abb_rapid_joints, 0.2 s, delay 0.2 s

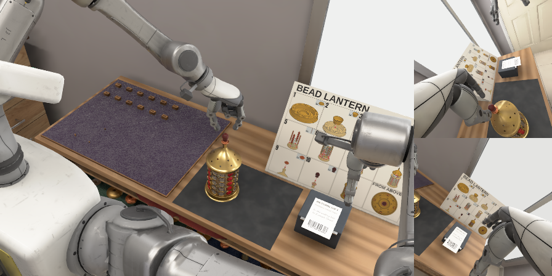R joints 62 121 -60 109 -71 52 -172, 474 -500 322, -1 0 -100, 100 0 -1, 104, tips 9 -10 133, 25 112 135, 6 113 135, -11 113 131. L joints 135 26 -134 101 -3 5 149, 562 -154 254, 2 -2 -100, -57 82 -3, 18, tips 15 -26 134, 16 -75 136, 7 -47 80, -11 -44 71. Torso joints 678. Base. Camera -176 -509 939, 65 37 -67, 50 -86 2
T_ROB_R: MoveAbsJ [62.0,121.1,-60.4,108.7,-71.0,51.6,-172.0], vmax, fine, tool0;
T_ROB_R: g_MoveTo 103.7;
T_ROB_R: Set_thumb [8.8,-10.0,133.1];
T_ROB_R: Set_index [24.8,112.3,134.9];
T_ROB_R: Set_middle [6.5,112.7,135.3];
T_ROB_R: Set_ring [-11.4,113.1,131.3];
T_ROB_L: MoveAbsJ [135.5,25.8,-134.2,100.9,-2.6,5.0,148.6], vmax, fine, tool0;
T_ROB_L: g_MoveTo 18.2;
T_ROB_L: Set_thumb [14.6,-26.5,134.1];
T_ROB_L: Set_index [16.2,-75.0,135.7];
T_ROB_L: Set_middle [6.7,-46.7,79.6];
T_ROB_L: Set_ring [-10.7,-43.6,71.1];
Set_torso [678.2];
Set_base [0.0,0.0,0.0];

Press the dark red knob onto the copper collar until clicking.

T_ROB_R: Set_thumb [8.8,-9.9,133.1];
T_ROB_R: Set_index [24.9,112.2,134.9];
T_ROB_R: Set_middle [6.5,112.7,135.4];
T_ROB_R: Set_ring [-11.4,113.0,131.4];
T_ROB_L: MoveAbsJ [136.0,26.3,-134.3,100.9,-2.5,5.7,148.5], vmax, fine, tool0;
T_ROB_L: g_MoveTo 18.7;
T_ROB_L: Set_thumb [14.3,-25.0,134.1];
T_ROB_L: Set_index [16.1,-76.2,135.6];
T_ROB_L: Set_middle [6.6,-47.1,79.2];
T_ROB_L: Set_ring [-10.8,-43.6,71.2];
